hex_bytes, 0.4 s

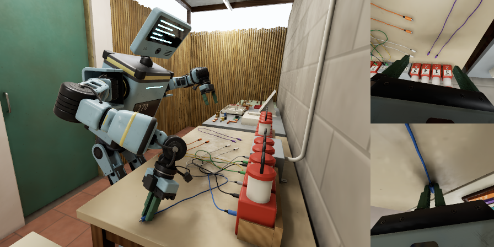R -96 398 480, -33 91 -26, 63 1 -77, 12. L 182 177 1291, 34 91 -25, 61 0 80, 110. Base. Camera 413, 1 25 97, 100 -3 0

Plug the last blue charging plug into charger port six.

7DF801755800800800FFF800800800800800800000800800800
